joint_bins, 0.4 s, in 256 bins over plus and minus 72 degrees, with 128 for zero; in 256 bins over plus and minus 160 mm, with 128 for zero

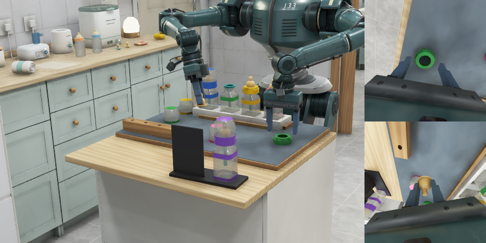R joints 90 23 -95 74 -82 69 -62, 566 -49 933, 10 28 -95, -92 -35 -20, 28. L joints 89 40 -103 83 -88 76 -130, 527 229 864, 0 -1 -100, 12 -99 1, 71. Torso joints 377. Base. Camera 2009 924 1401, -77 -56 -30, -58 81 -4

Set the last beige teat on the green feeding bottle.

134 142 133 162 133 136 121 56 129 128 127 128 128 128 199 164 125 128 128 128
